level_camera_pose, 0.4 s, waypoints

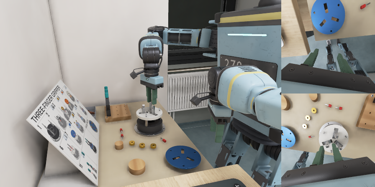R 40 315 791, 0 100 0, -57 0 82, 26. L 256 363 571, 0 100 0, 13 0 99, 62. Base. Camera 473, -1 33 94, 100 4 0
R510579448500600500443500582026 L564591393500600500513500599062 B500500500

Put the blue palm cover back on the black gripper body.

R502563444500600500507500600026 L557595388500600500513500599096
